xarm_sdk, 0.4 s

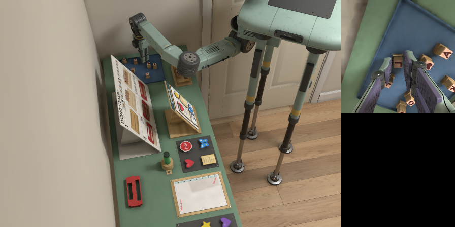R 713 190 840, -1 0 -100, -89 45 1, 21. Base. Camera -167 1501 2316, 30 -54 -79, -90 -43 -5
arm.set_servo_cartesian([712.6, 190.1, 839.5, 179.7, -0.2, -116.8])
arm.set_gripper_position(151)
base.move(0.0, 0.0, 0.0)

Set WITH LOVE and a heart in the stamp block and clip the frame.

arm.set_servo_cartesian([712.6, 190.1, 837.1, 179.7, -0.1, -116.9])
